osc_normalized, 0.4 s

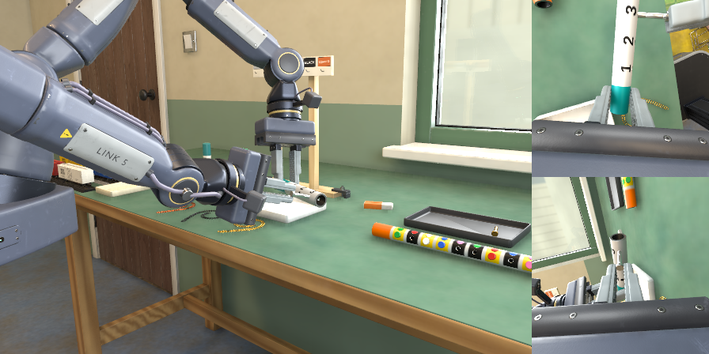R 442 418 100, 22 93 -29, -14 -26 -96, 9. L 384 514 91, 16 -24 -96, -48 -87 14, 24. Camera 846 -232 292, -55 81 -21, 83 56 -2

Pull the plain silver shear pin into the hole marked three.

[0.067, 0.124, -0.040, 0.000, 0.000, 0.007, 0.86, 0.000, 0.000, 0.000, 0.000, 0.000, 0.000, 1.00]
